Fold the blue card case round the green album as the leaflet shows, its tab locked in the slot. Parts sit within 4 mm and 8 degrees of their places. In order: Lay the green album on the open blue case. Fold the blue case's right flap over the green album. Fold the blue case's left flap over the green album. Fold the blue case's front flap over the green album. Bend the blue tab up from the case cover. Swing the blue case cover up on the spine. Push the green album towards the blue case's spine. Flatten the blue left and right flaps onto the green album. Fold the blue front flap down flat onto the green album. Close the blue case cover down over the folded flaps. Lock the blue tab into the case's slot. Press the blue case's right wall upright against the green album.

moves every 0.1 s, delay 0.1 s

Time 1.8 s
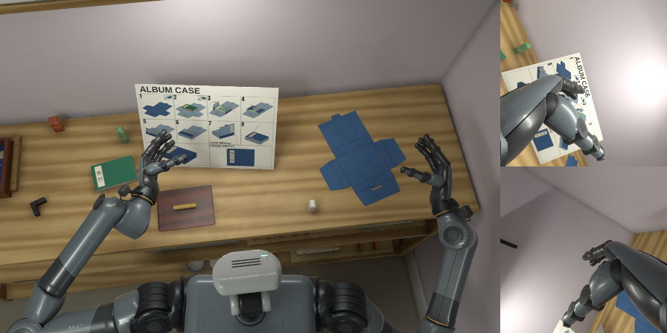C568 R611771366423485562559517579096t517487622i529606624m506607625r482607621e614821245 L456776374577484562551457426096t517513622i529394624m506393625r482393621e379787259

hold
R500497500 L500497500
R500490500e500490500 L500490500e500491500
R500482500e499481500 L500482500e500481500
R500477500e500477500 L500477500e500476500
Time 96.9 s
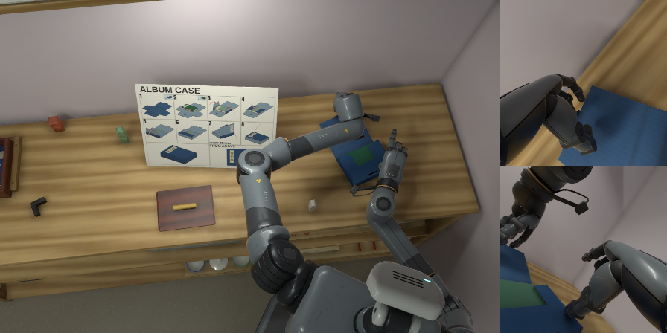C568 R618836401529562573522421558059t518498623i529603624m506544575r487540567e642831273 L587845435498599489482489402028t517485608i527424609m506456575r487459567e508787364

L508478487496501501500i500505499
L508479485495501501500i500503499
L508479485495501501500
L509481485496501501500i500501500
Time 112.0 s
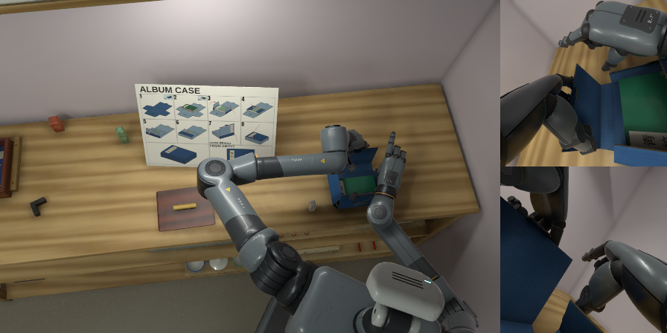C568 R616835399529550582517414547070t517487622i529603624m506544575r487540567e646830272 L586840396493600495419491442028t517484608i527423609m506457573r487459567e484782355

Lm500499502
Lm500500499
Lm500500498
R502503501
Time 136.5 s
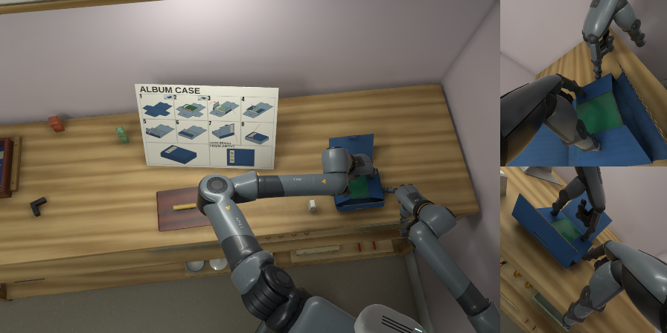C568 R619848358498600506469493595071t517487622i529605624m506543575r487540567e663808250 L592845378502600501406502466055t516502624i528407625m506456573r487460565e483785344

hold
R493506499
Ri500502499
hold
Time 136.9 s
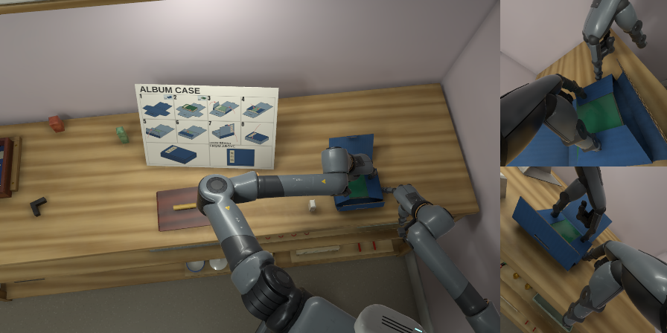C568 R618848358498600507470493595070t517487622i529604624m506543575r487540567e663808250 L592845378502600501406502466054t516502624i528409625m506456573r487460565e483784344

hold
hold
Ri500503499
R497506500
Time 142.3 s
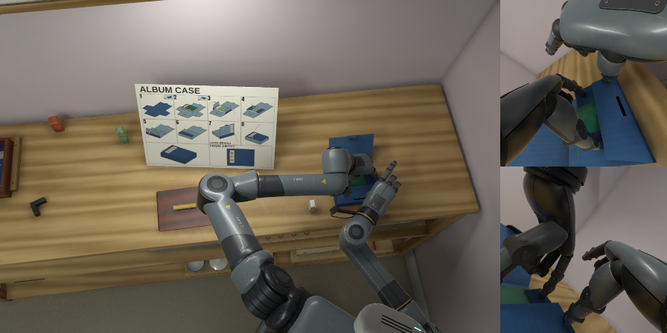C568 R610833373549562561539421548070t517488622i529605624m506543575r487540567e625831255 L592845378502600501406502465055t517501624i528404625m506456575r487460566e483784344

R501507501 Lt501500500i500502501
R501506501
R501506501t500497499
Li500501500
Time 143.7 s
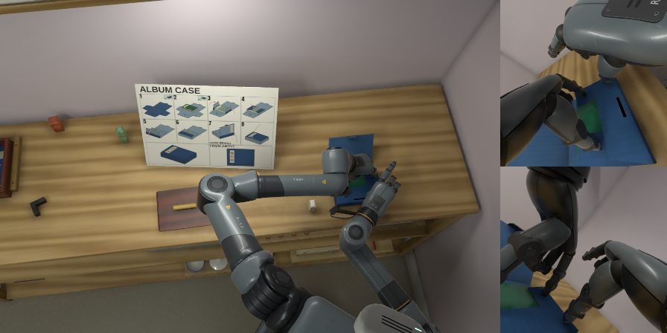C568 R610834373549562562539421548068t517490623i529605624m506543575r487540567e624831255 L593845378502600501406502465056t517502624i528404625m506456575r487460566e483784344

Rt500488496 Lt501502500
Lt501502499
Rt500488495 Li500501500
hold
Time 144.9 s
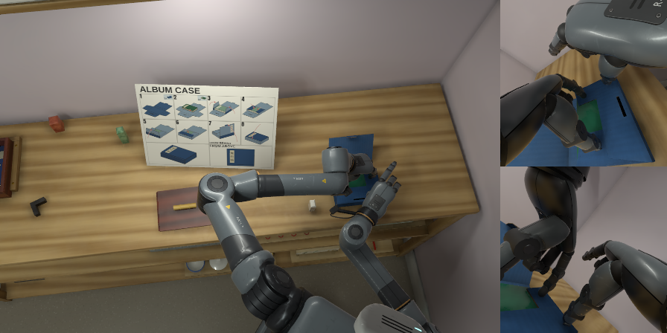C568 R610834373550561561539421547070t517488622i529605624m506543575r487540567e624831255 L592844379501600498407500463051t517500623i528410624m506456575r487460566e483783344

R500506497501505498500 L488481514497494501500t500487485i499510486
R500506497501505498500t499485494 L486483515497494500500t500491497i500504501m500500499
R500506497501504498500 L486483516497494500500t500501499i500499500m500500501
R501506498t499484493 L487484517498495500500t500499497i500501498m500500501
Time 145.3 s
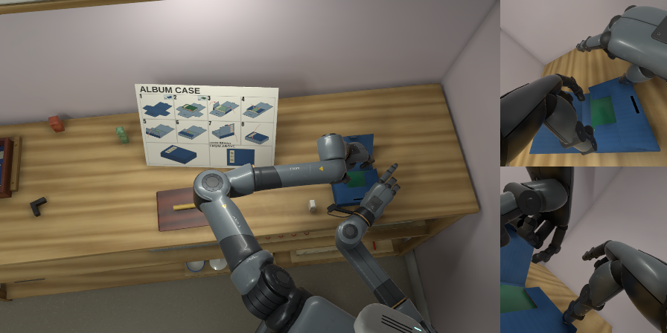C568 R610834371555559559541419542069t518489623i529605624m506543575r487540567e622831256 L586837384500600493411497455030t517485612i527422614m506456574r487460566e481778344

L486486519498495500500t501495497i500507495m500500499r500500499
Rt498483493 L484488519497494500500t501485496i499513495m500500497r500500497
L483489519497494500500t500500498i500499499m500500499r500500501
R501506500t498483492 L480491526497492500500m500500501r500500501
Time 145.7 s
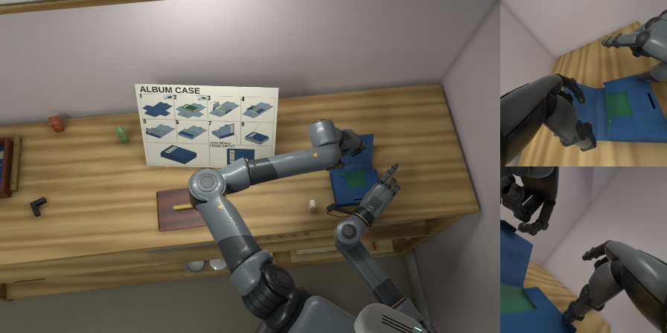C568 R610834371556558559541419541069t518489622i529605624m506543575r487540567e621831257 L580831392501599489415495448018t518478610i526430609m506456573r487460565e479774344

Rt498483492 L477496536496490499500r500500502
L481504539496491499500
R500507500 L489512535497493499500t500501500
L496517522498496499500
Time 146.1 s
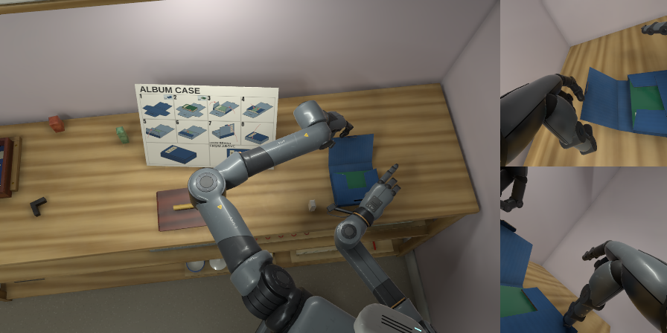C568 R610833371556558559541419541071t516487622i529605624m506543575r487540567e621831257 L571830407504599484422493438028t517484608i527423609m506456575r487460567e479773344

L500518508
L500513501
L500506500
hold
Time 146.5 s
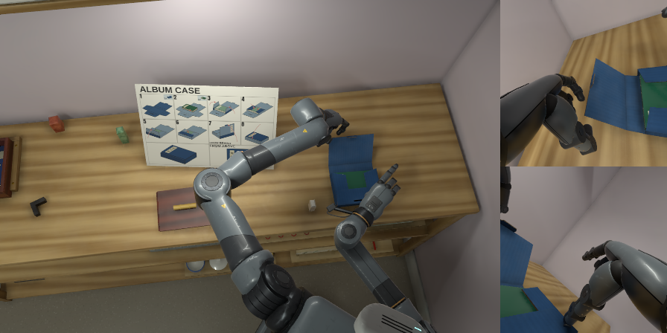C568 R610833371556558559541419541071t516487622i529605624m506543575r487540567e621831257 L571836410505598483424493436028t517484608i527423609m506456575r487460567e482777345

Rt501484493
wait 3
Rt502485493 L500501502
hold
L501501501
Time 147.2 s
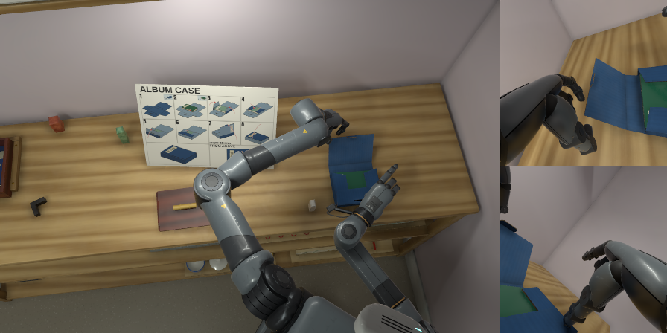C568 R610833371556558559541419542071t516487622i529605624m506543575r487540567e621831257 L571836410505598483424493436028t517484608i527423609m506456575r487460567e482777345

Rt502485493
hold
L500501501
Rt502485493
hold
hold
Rt503485493
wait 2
Rt503485494
Rt503486494
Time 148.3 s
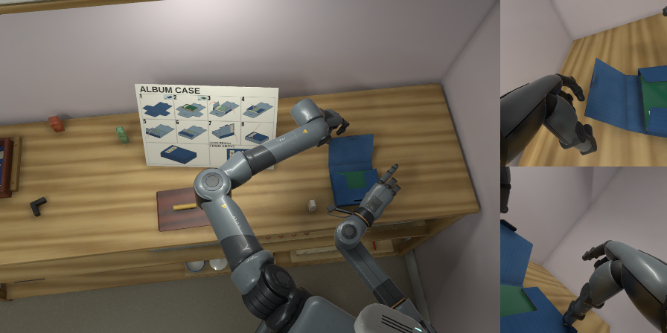C568 R610833371556558559541419542070t517487622i529605624m506543575r487540567e621831257 L571836410505598483424493436028t517484608i527423609m506456575r487460567e482777345

Rt503487494
hold
L500501500
R500506501 L500503497
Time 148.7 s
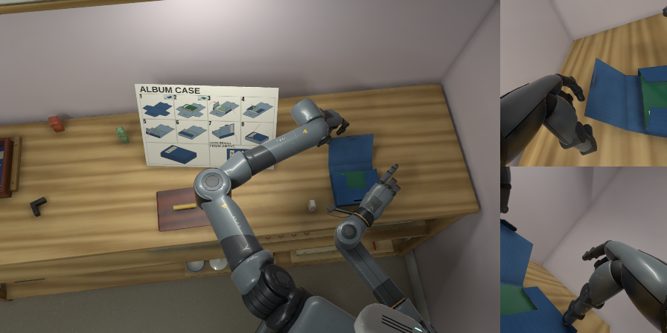C568 R610833371556558559541419542070t517488622i529605624m506543575r487540567e621831256 L571836410505598483424493436028t517484608i527423609m506456575r487460567e482777345

L501503493500501500500e497497499
L501497488499505498500e493492497
Rt503487495 L501490484498510496500
R500506500 L500491483497512495500
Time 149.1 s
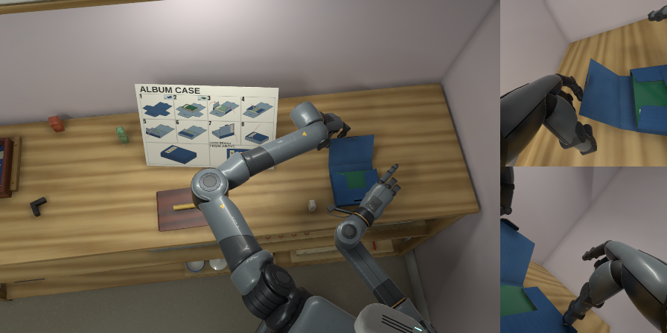C568 R611833371556558559540419542070t517487622i529605624m506543575r487540567e621831257 L571835406506598482420494440029t517484608i527423609m506456575r487460567e480776344

L500497483497513495500
L501506485497514494500
L501513487497514495500
L501516491498513497500
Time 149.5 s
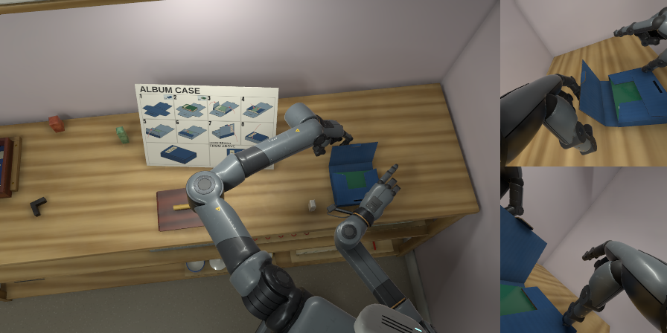C568 R610833371556558559540419542071t517487622i529605624m506543575r487540567e621831256 L571835398509597477409499458029t517485608i527423609m506456575r487460567e478775343

Rt502488494 L501514493499511499500
L501511493500507500500
Rt502488495 L502507491502503501500
Rt502487494 L502502487504501502500i500501500
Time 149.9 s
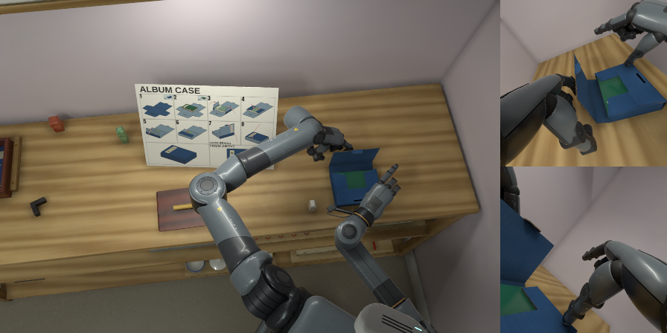C568 R611834371556558559541419542070t517488622i529605624m506543575r487540567e621831256 L572840395508597476405500470029t517485608i527423609m506456575r487460567e479779343

L502499484506500502500
Rt502488495 L503499483508500503500
L505500482508500504500
L506501483508500505500
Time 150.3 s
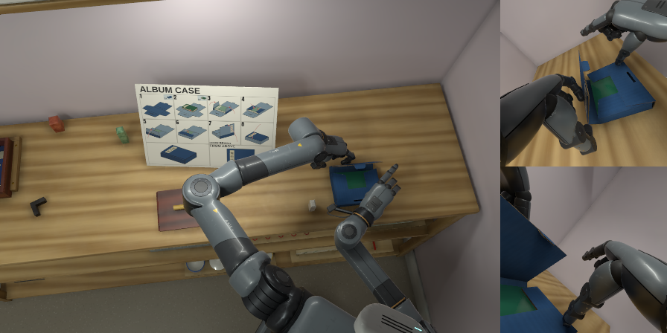C568 R610833371556558559540419542070t517488622i529605624m506543575r487540567e621831257 L573840388504599486404500471028t517485608i527424609m506456575r487460567e475776341

L508502484507500506500
L511503486506501507500
L513504488504501508500i500499501
L513503490502501506500
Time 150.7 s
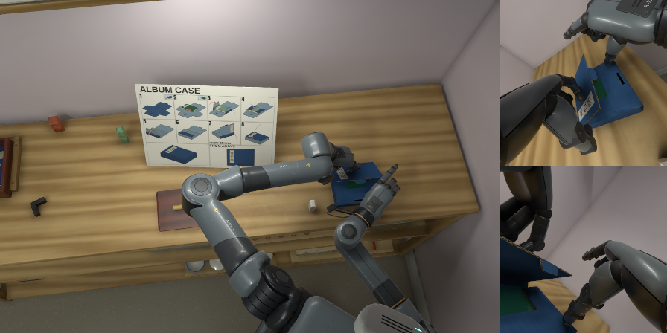C568 R610833371556558559540419542070t517488622i529605624m506543575r487540567e621831256 L576841381494600496405494471028t517485608i527424609m506456575r487460567e475775341

L512502493500502503500
L507502497i500499500
L502501500
Rt502489495 Li500499500
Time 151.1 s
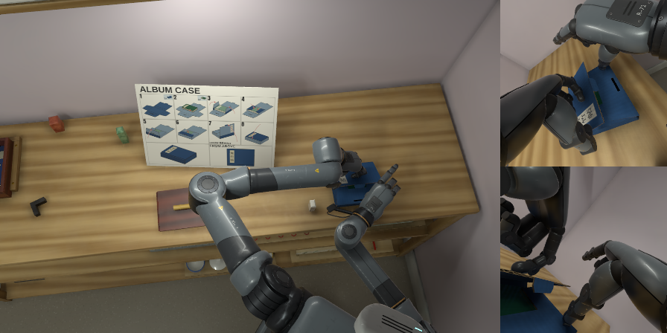C568 R610833371556558559541419542070t517488622i529605624m506543575r487540567e621831256 L580841378490599497404490472028t517485608i527423609m506456575r487460567e478778343

hold
hold
Li500499500
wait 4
Rt501489496
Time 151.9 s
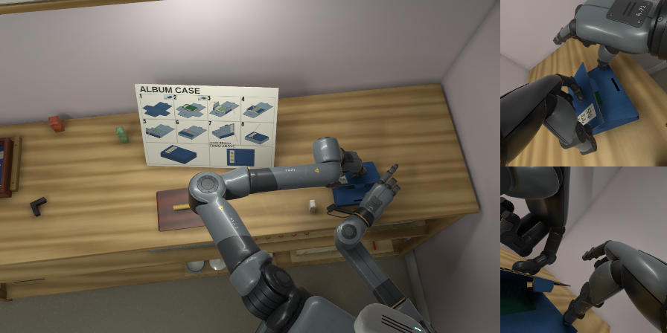C568 R610834371556558559541419542070t517488622i529605624m506543575r487540567e621831256 L580841378491599497404490472029t517485608i527423609m506456575r487460567e478778343

hold
Rt501490496
hold
L502501501t500502502i500498502
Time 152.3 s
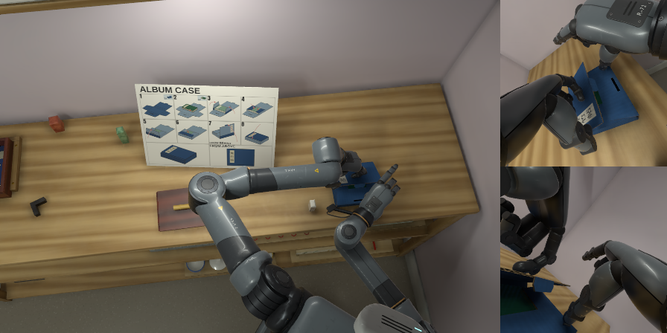C568 R610833371556558559541419542070t517488622i529605624m506543575r487540567e621831256 L580841378491599497404490472029t517485608i527422609m506456575r487460567e478778343

L509501502501498497500t500508509i501491510
L516501504503496493500t500511514i501486517
L517500506503492493500t499516513i501485514
L514499508502489495500t500512507i501494507
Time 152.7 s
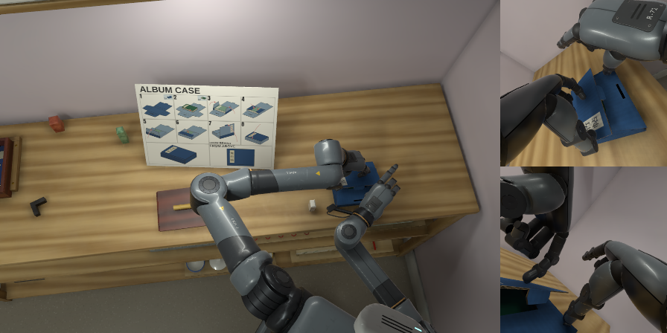C568 R610834371556558559541419542070t517488622i529605624m506543575r487540567e621831256 L585841379497600499405497468044t517493619i528410623m506456575r487460567e479779343

L510499510499487501500i500497501
L506500511496486508500t501503500
L504500512495487510500i500498499
L502501513495488510500
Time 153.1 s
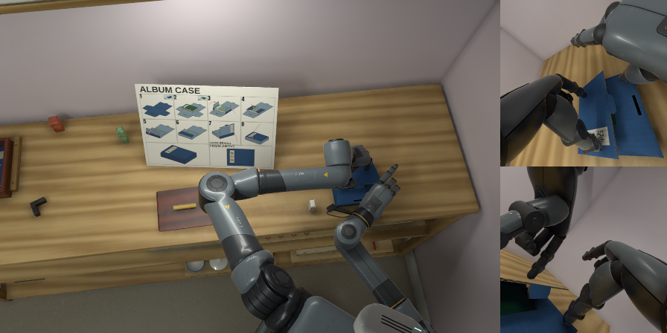C568 R610834371556558559541419542070t517488622i529605624m506543575r487540567e621831256 L589840383493600495414491450056t517503623i528405626m506456575r487460567e484783345

Rt502490496 L501502512494489509500
L501502512494489508500
L501503512494489507500
L501504512494489507500
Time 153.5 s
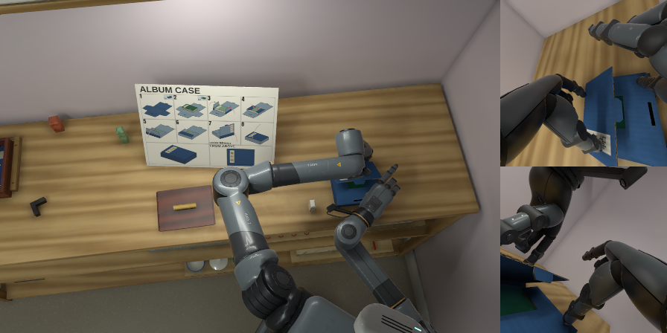C568 R610834371556558559541419542070t517488622i529605624m506543575r487540567e621831256 L589841388482597484426476438057t517504623i528404625m506456575r487460567e493784349

L502504511494490507500
L503505510494492506500t501499501
L503506508493494507500
L503506505493495507500
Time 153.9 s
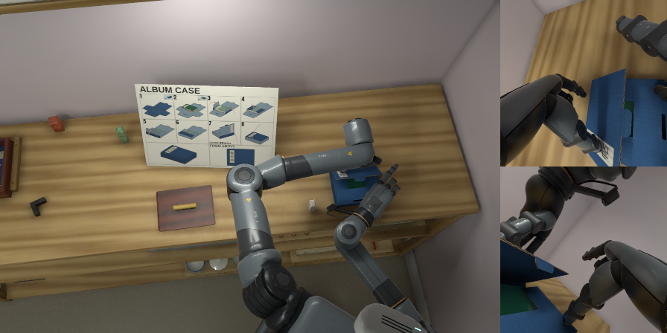C568 R610834371556558559541419542070t517488622i529605624m506543575r487540567e621831256 L589843392475593472438462431057t517504624i528404625m506456575r487460567e502784351

L503504503495497504500t500498500
Rt502491496
hold
hold
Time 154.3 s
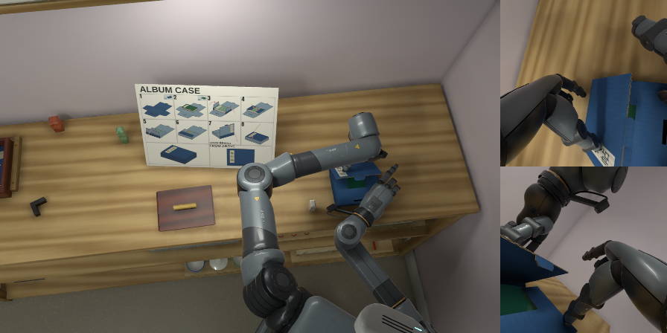C568 R610834371556558559541419542069t517488622i529605624m506543575r487540567e621831256 L590844393471589465443455432056t517503624i528404625m506456575r487460567e509785352

hold
hold
Rt502491496
hold
Lt501500500
Rt502491496
Rt502492497
hold
hold
Rt502493497
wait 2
Rt502493497
hold
Rt502493497
hold
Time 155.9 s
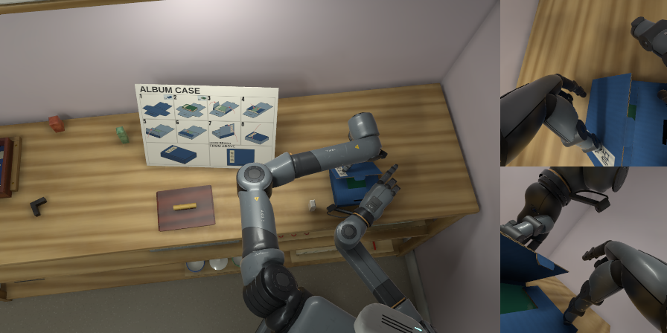C568 R610834371556558559541419542068t517490622i529605624m506543575r487540567e621831256 L590844393472589465443455432056t517503624i528404625m506456575r487460567e508785352

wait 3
L500501501500500501500
L501503502498502503500
L501505503496504504500e513497502
L501504501496505502500e510497502
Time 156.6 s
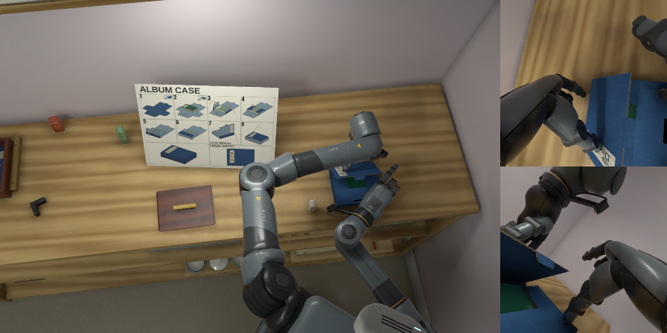C568 R610834371556558559540419542068t517490622i529605624m506543575r487540567e621831256 L590844394468588464443452434056t517503624i528404625m506456575r487460567e510784352

L500502499498506501500t499500500
L499501498500505500500
Rt501493497 L500500498501504499500
L500498498502505498500
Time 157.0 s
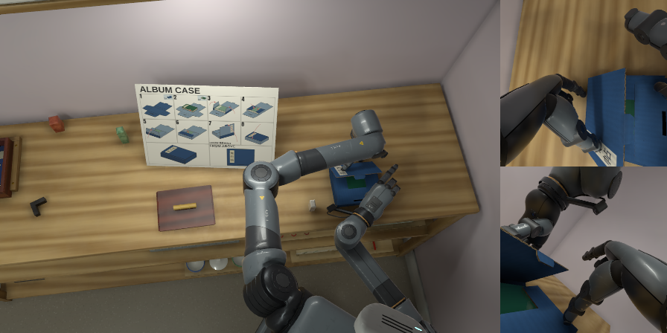C568 R610834371556558559541419542068t518490622i529605624m506543575r487540567e621831256 L590845393464586465438450439056t516503624i528404625m506456575r487460567e513784353

L499497496503506496500
L498497495505506494500
L499497495505505494500t501500500
L499498496503503496500i500501500
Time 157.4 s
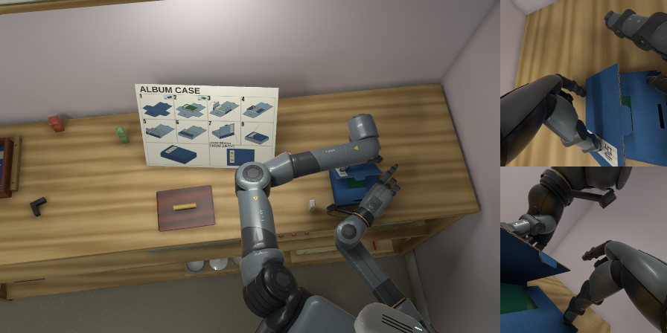C568 R610834371556558559541419542068t517490622i529605624m506543575r487540567e621831256 L589844392467591473430458442057t516503624i528403625m506456575r487460567e507784352

Li500502500
R501503500 L502501499
Li500503500
Lt501500500
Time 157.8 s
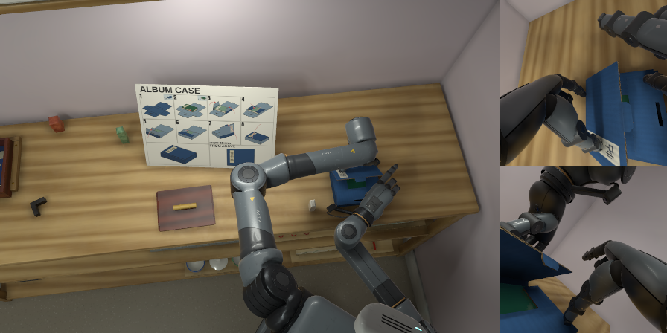C568 R610834371556558559541419542068t517490622i529605624m506543575r487540567e621831256 L589843391469592475429460442057t517503624i528404625m506456575r487460567e504784352

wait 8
R500504500 L500500499
Li500502501
hold
hold
Lt500499500
hold
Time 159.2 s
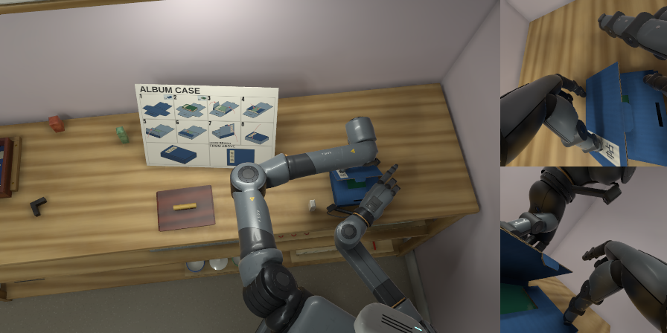C568 R610834371556558558541419542068t517490622i529605624m506543575r487540567e621831256 L589843391469592475428461442056t517503623i528404625m506456575r487460567e504784352

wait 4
L500501499500503500500i500502500
R500505500 L499501498501504499500t499500500
L500500496501504498500
L500499495501504497500i500503500
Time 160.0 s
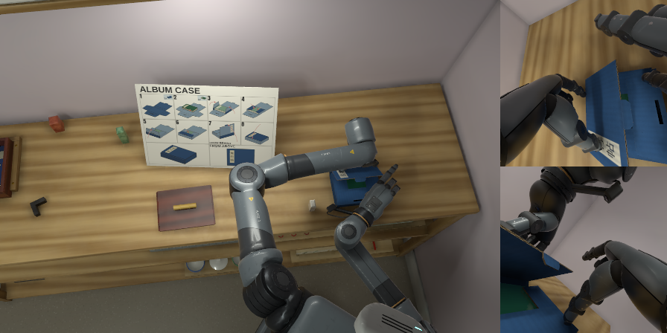C568 R610834371556558559541419542068t517490622i529605624m506543575r487540567e621831256 L589843391469593478426462444056t517503623i528404625m506456575r487460567e504784351

L500500494502505496500
L500501494503505495500t501500500
Rt502492497 L500501493503504495500
L500501493502503495500
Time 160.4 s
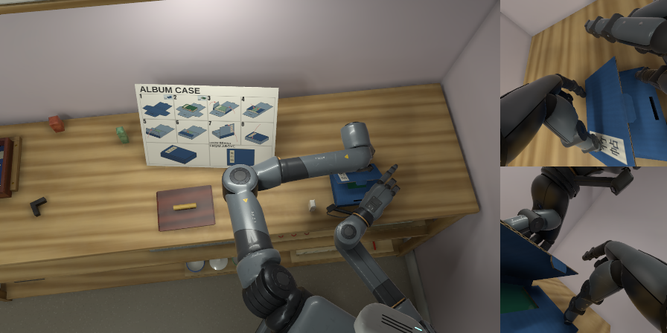C568 R610834371556558559541419542067t517491622i529605624m506543575r487540567e621831256 L589842389475595484421470447056t516503623i528405625m506456575r487460567e499784350

R502505500 L500502493502503496500
L501502493502503496500
Rt502492497 L501503493502502496500i500501500
R501505501 L501503494501501497500i500499500
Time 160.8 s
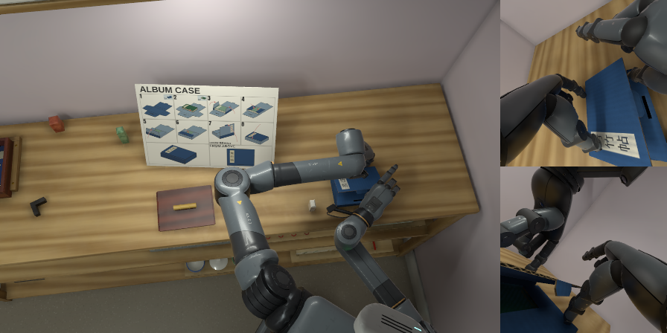C568 R610834371556558559541419542067t518491622i529605624m506543575r487540567e621831256 L589842386481597489417478449055t517503623i528407625m506456575r487460567e494784349

L501503496500501499500
hold
Li500499500
Li500498500
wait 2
Li500498500
hold
Li500497500
hold
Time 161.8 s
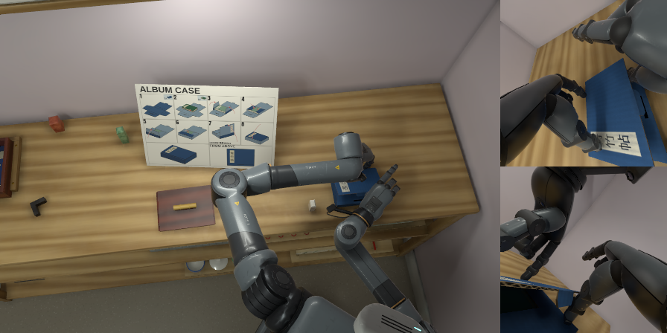C568 R610834371556558559541419542067t517490622i529605624m506543575r487540567e621831256 L589842385483598490416480449056t517503623i528405625m506456575r487460567e492784348

hold
R501505501
hold
hold
hold
L501503499
hold
hold
hold
Li501497499
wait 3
L501503499499501501500
L501505499498501502500
L501505498498501502500
L501506497
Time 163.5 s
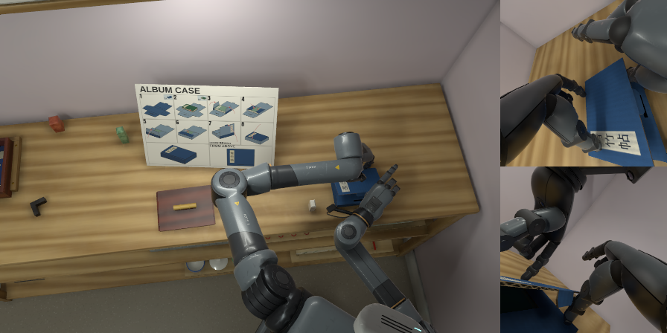C568 R610834371556558558541419542067t517490622i529605624m506543575r487540567e621831256 L589843385482598490416479449056t517503623i528404625m506456575r487460567e492784348

hold
Rt503492497
Li500499500
L501506497498502502500
hold
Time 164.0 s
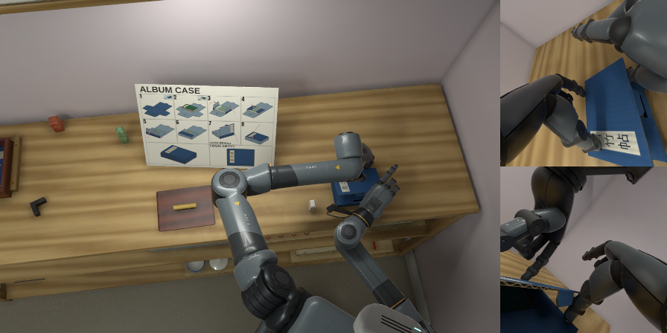C568 R610834371556558559540419542067t517490622i529605624m506543575r487540567e621831256 L589843385482598490416479449056t517503623i528403625m506456575r487460567e492785348

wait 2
Li500500501
Li500501500
hold
L501506497
hold
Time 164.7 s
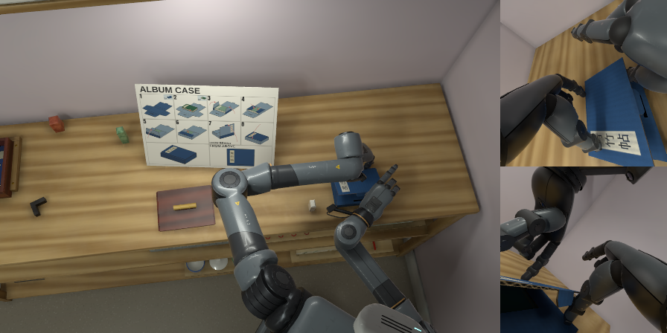C568 R610834371556558558540419542068t517490622i529605624m506543575r487540567e621831256 L589843385482598489416479450056t517503623i528404625m506456575r487460567e492784348

hold
hold
hold
Li500501501
hold
hold
hold
Li500501500
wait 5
Li500502500
hold
hold
Li500502501
hold
hold
hold
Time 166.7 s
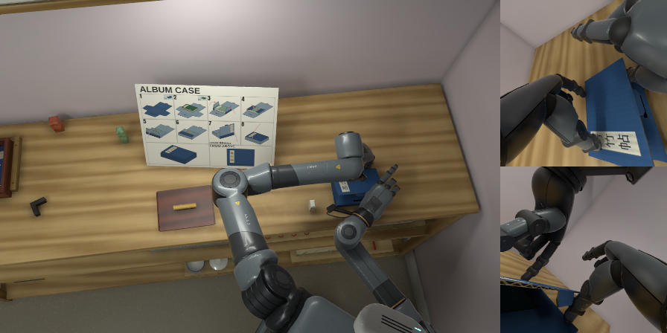C568 R610834371556558558541419542068t517490622i529605624m506543575r487540567e621831256 L589843385482598489416479450056t517503623i528404625m506456575r487460567e493784348

hold
hold
hold
hold
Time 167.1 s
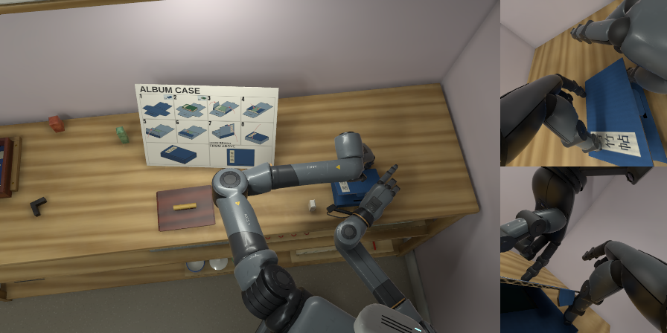C568 R610834371556558558541419542068t517490622i529605624m506543575r487540567e621831256 L589843385482598489416479450056t517503623i528405625m506456575r487460567e493784348

hold
Li500501500
hold
hold
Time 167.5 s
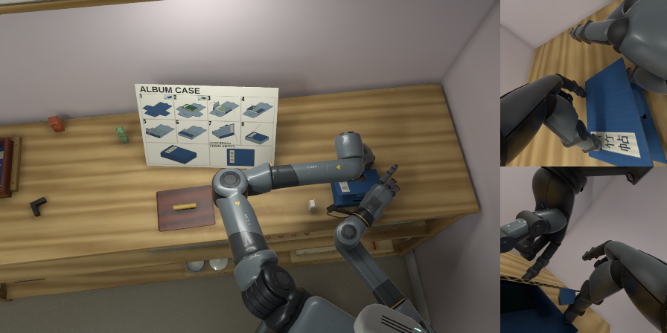C568 R610834371556559558541419542068t518490622i529605624m506543575r487540567e621831256 L590843385482598489416479450056t517503623i528405625m506456575r487460567e493785348

hold
hold
Li500499500
hold
hold
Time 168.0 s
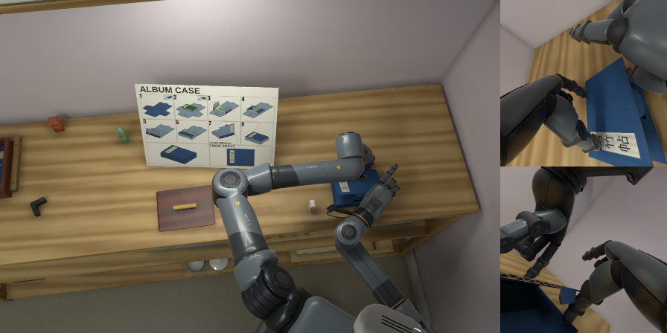C568 R610834371556559558541419542069t518489622i529605624m506543575r487540567e621831256 L590843385482598489416479451056t517503623i528405625m506456575r487460567e493785348

Rt502493497
hold
hold
hold
R501505501 L499505500500500501500
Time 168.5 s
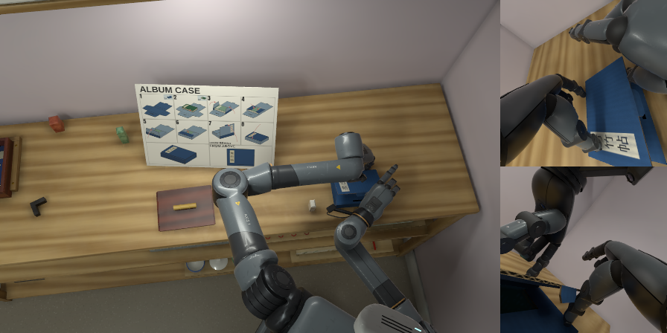C568 R610834371556559558541419542069t518489621i529605624m506543575r487540567e621831256 L589843385481598489416478451056t517503623i528404625m506456575r487460567e493785348

R501504500 L499506500500499500500
R501504499 L499505500500498500500
R501503498t501493498 L499505499500498500500
R502503497 L499505499500497499500
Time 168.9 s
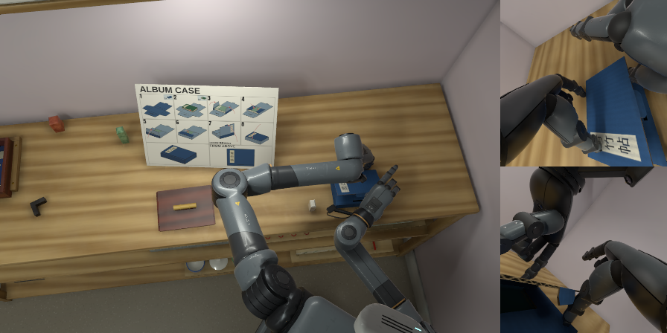C568 R610834370556559559541419542069t519489621i529605624m506543575r487540567e621831256 L589843385482598489417479449057t516504623i528404625m506456575r487460567e492785348

R502503496t499493497 L499505498501496498500
R502503496t498494497 L499504498501496498500
R501503497 L499505498501497498500t502498501
R501502499t498495497
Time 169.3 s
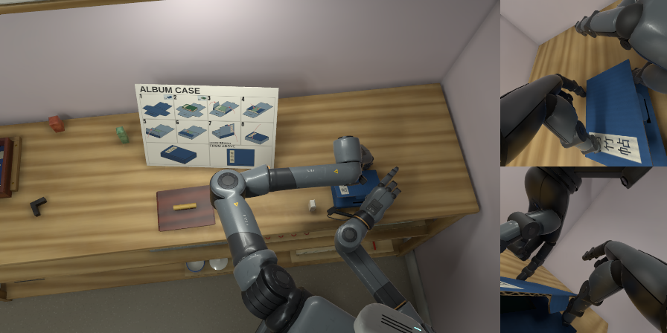C568 R610834369556558559541419542070t519488621i529605624m506543575r487540567e622831255 L589844384485598489419481445057t515504623i528404625m506456575r487460567e491785347

R501501499t498495498 L499504499501499499500t504498501
R502499499499498500500 L499505499501499499500
R501497497498496501500t498496498 L499505499501498498500
R501496494498495502500 Lt505497501
